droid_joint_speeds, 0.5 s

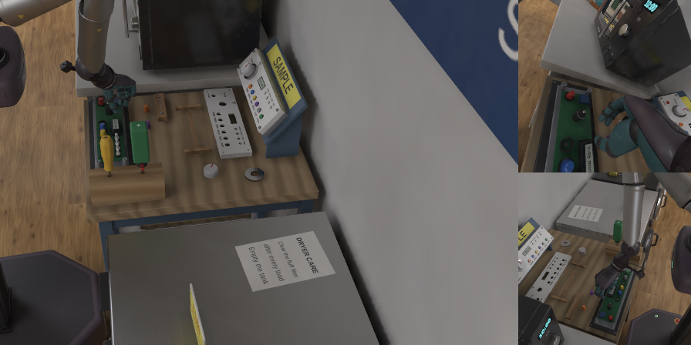R joints 22 65 26 128 -22 -31 -48, 388 129 77, 7 0 -100, 59 81 4, 25, tips 15 27 124, 23 67 125, 7 67 126, -10 41 66, -21 39 60. Torso joints 883. Base. Camera 297 -1507 1209, 24 72 -65, 96 -27 5

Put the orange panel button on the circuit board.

[-0.11, 0.28, 0.22, -0.67, -0.21, 0.68, 0.04, 0.74, 0.000, 0.000, 0.000, 0.000, 0.000, 0.000, 0.000, 0.000, 0.000, 0.000, 0.000, 0.000, 0.000, 0.000, 0.000, 0.000, 0.000, 0.000, 0.000]
